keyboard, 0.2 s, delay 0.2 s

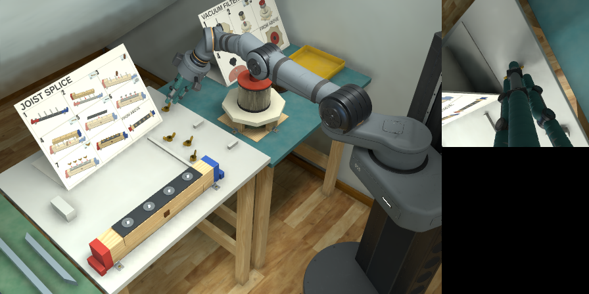R -187 1058 1375, -53 85 6, 48 24 85, 21. Base. Camera 1107, -1 69 73, 100 1 0

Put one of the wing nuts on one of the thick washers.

> a2 f4
